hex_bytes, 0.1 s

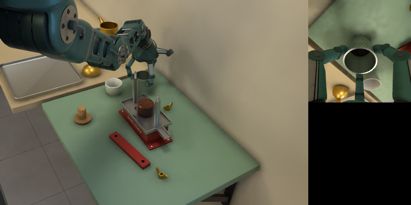R 0 737 1086, 0 100 1, -55 1 -84, 63, tips 0 -38 152, 35 20 152, -36 21 152. Base. Camera 792, 3 62 78, 100 -5 0

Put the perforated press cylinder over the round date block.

800800800800800800ABD800800800800800800800800800800800800
